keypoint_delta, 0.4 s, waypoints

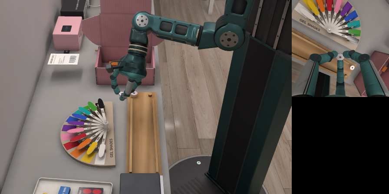R -57 776 956, -30 95 0, -8 -3 100, 17, tips 0 -18 153, 15 8 152, -14 8 152. Base. Camera 897, 2 64 77, 100 -3 0

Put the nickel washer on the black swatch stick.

R424524441561509513550511481t500504498i496497498m504498498 B500500500
